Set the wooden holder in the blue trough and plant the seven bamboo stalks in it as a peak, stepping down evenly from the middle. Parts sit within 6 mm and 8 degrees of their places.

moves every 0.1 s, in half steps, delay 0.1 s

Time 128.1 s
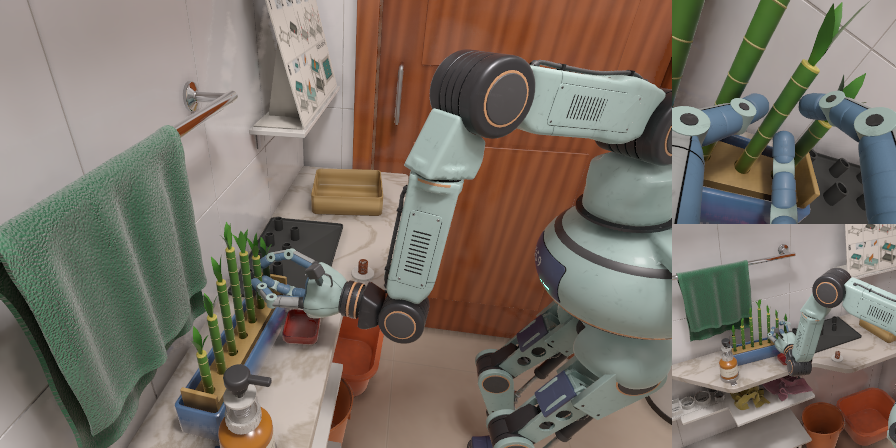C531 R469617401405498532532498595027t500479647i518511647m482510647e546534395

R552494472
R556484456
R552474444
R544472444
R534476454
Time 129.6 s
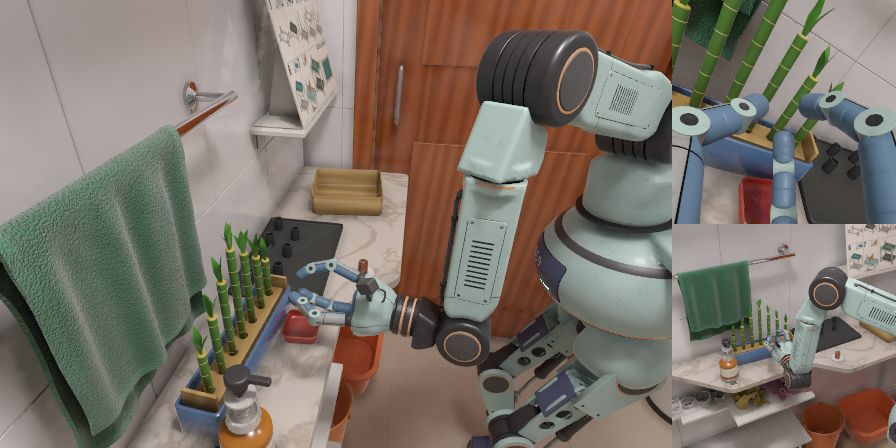C531 R487610384405498532532498595027t500479647i518510647m481510647e556526381

hold
hold
hold
hold
hold
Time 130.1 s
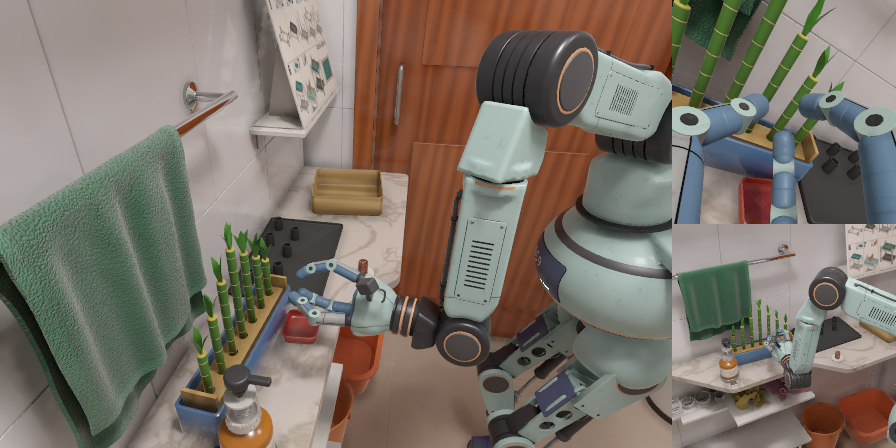C531 R487610384405498532532498595027t500479647i518510647m482510647e556526381

done
